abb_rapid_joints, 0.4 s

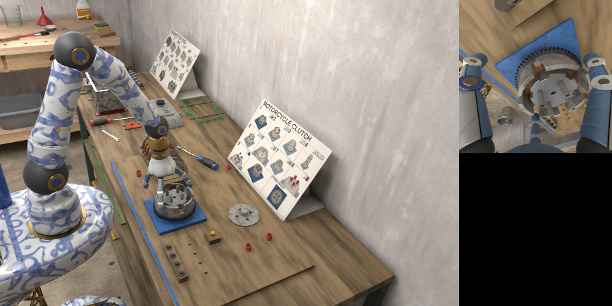R joints -15 17 -16 132 -4 29 70, 400 -24 80, 4 -12 -99, 40 -91 12, 142, tips 0 -88 143, 76 44 143, -77 44 143. Torso joints 534. Base. Camera -36 -923 919, 51 66 -56, 82 -57 7
MoveAbsJ [-15.1,17.1,-15.7,132.1,-4.1,29.3,69.7], vmax, fine, tool0;
g_MoveTo 142.1;
Set_thumb [0.0,-88.1,143.1];
Set_index [76.1,43.9,143.3];
Set_middle [-76.7,44.4,143.1];
Set_torso [534.3];
Set_base [0.0,0.0,0.0];

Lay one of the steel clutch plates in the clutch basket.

MoveAbsJ [-13.1,11.0,-15.4,125.6,1.4,43.6,65.4], vmax, fine, tool0;
Set_thumb [0.0,-88.5,143.1];
Set_index [76.5,43.9,143.2];
Set_middle [-77.0,44.4,143.2];
Set_base [-0.1,0.0,0.0];
